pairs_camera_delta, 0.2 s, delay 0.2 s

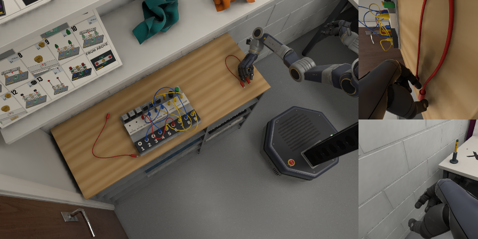R 729 -451 1460, -55 -14 82, 56 -79 24, 12, tips 15 28 124, 15 66 125, 7 44 74, -10 40 66, -21 39 59. L 373 -222 1589, 29 87 40, 92 -36 13, 12, tips 15 -28 125, 15 -66 125, 7 -43 74, -10 -40 66, -22 -39 59. Base. Camera 1444, 1 -32 -95

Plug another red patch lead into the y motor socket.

R: position x=+0 y=+0 z=+0 grip=-1 thumb thumb_x=+0 thumb_y=+0 thumb_z=+0 index index_x=+0 index_y=+0 index_z=+0 middle middle_x=+0 middle_y=+0 middle_z=+0 ring ring_x=+0 ring_y=+0 ring_z=+0 little little_x=+0 little_y=+0 little_z=+0 | L: position x=+0 y=+0 z=+2 rotation rx=+0.1 ry=-0.1 rz=+0.0 grip=-5 thumb thumb_x=-1 thumb_y=-5 thumb_z=+0 index index_x=+0 index_y=+4 index_z=+0 middle middle_x=+0 middle_y=+0 middle_z=-1 ring ring_x=+0 ring_y=+0 ring_z=+0 little little_x=+1 little_y=+0 little_z=+0 | base forward=+0 left=+0 turn_left=+0.0
